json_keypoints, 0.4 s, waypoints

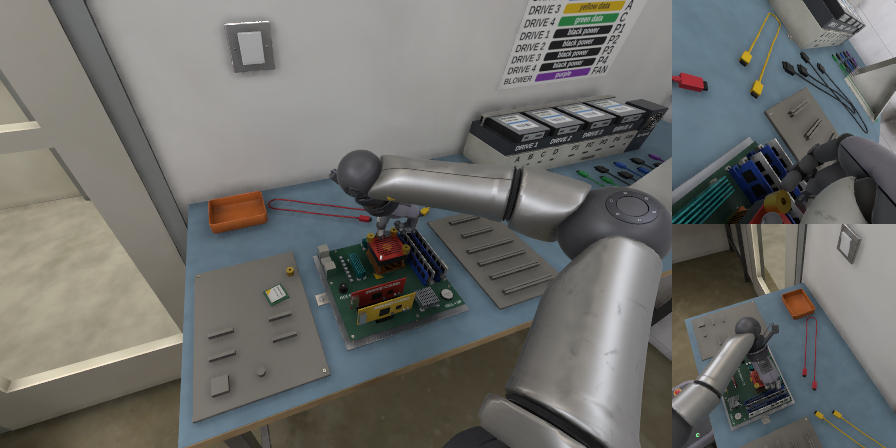R 439 -362 57, -1 1 -100, -7 -100 -1, 11, tips 14 23 90, 14 56 92, 5 36 62, -9 34 55. Base. Head -30 42. Camera 123 -44 477, 64 -37 -67, -50 -87 0
{"arm": {"points": [440.1, -363.1, 177.2, 440.4, -346.5, 57.3, 438.2, -377.6, 57.1], "thumb": [13.8, 22.6, 90.1], "index": [14.4, 56.4, 91.5], "middle": [5.3, 36.3, 61.7], "ring": [-8.5, 33.6, 55.0]}, "base": [0.0, 0.0, 0.000], "head": [-0.525, 0.732]}

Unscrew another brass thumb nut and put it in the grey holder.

{"arm": {"points": [439.1, -359.0, 178.5, 452.5, -352.5, 58.5, 425.2, -366.4, 58.6], "thumb": [13.8, 22.7, 90.1], "index": [14.4, 55.4, 91.5], "middle": [5.4, 36.3, 62.6]}, "base": [-0.1, -0.1, 0.000], "head": [-0.527, 0.732]}
